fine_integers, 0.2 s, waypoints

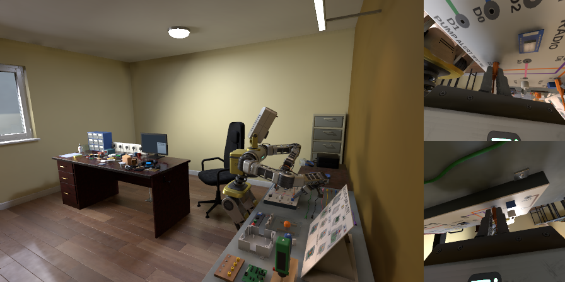R 362 -85 53, -69 6 -72, -11 -99 2, 11. L 216 6 54, -30 -51 -80, 86 -52 1, 10. Base. Camera 503 -1554 671, -46 87 -17, 89 46 -2
36232,-8526,5344,-28922,1693,11640,1063,21591,609,5381,23664,13304,-7763,1029,0,0,0

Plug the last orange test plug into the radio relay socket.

36250,-8624,5243,-28958,1712,11593,0,21629,668,5286,23682,13316,-7709,0,-7,-1,-1
